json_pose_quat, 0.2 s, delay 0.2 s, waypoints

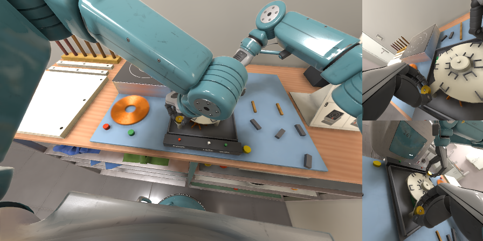R 548 -111 75, 0 0 -100, -59 81 0, 21, tips 16 27 125, 24 63 125, 6 63 125. L 393 43 76, 0 0 -100, -67 -74 0, 20, tips 15 -29 124, 24 -64 125, 6 -64 125. Base. Camera 169 9 390, 57 7 -82, 13 -99 0
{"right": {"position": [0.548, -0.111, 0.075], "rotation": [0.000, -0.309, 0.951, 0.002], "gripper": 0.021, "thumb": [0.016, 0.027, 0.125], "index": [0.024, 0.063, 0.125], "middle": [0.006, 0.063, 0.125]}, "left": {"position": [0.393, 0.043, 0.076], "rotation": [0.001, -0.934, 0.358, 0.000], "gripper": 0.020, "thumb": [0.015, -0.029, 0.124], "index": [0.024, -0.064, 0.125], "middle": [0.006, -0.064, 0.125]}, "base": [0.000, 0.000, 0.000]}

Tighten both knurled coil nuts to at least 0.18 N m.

{"right": {"position": [0.549, -0.111, 0.076], "rotation": [0.000, -0.179, 0.984, -0.002], "gripper": 0.006, "thumb": [0.016, 0.035, 0.122]}, "left": {"rotation": [0.001, -0.843, 0.538, 0.000], "gripper": 0.004, "thumb": [0.016, -0.037, 0.122], "index": [0.023, -0.061, 0.124], "middle": [0.006, -0.062, 0.124]}}
